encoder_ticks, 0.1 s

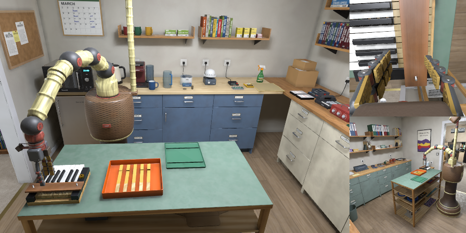R joints 14 56 20 49 0 55 -103, 793 -184 113, 0 0 -100, 100 -2 0, 65. Torso joints 403. Base. Camera 1715 334 853, -90 10 -42, 10 100 2
2204,2681,2275,2604,2048,2674,880,65,403,0,0,2048

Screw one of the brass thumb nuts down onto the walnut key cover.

2239,2635,2301,2654,2051,2653,838,36,403,0,0,2048
